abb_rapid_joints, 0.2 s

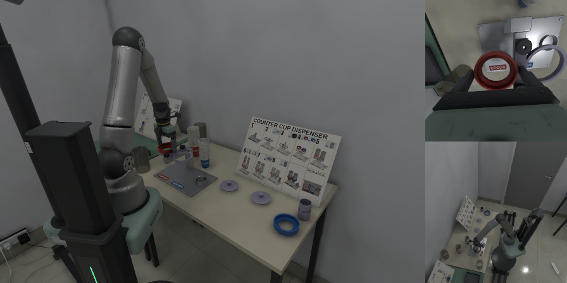R joints 11 22 13 124 -9 35 38, 449 -3 156, 0 0 -100, -51 -86 0, 102. Torso joints 524. Base. Camera -568 -453 700, 88 19 -44, 19 -98 -5
MoveAbsJ [11.3,21.9,12.7,124.1,-8.5,34.9,38.0], vmax, fine, tool0;
g_MoveTo 101.5;
Set_torso [524.5];
Set_base [0.0,0.0,0.0];

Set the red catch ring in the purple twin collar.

MoveAbsJ [11.3,21.9,12.7,124.1,-8.5,34.8,38.0], vmax, fine, tool0;
g_MoveTo 106.6;
Set_base [0.0,-0.1,0.0];
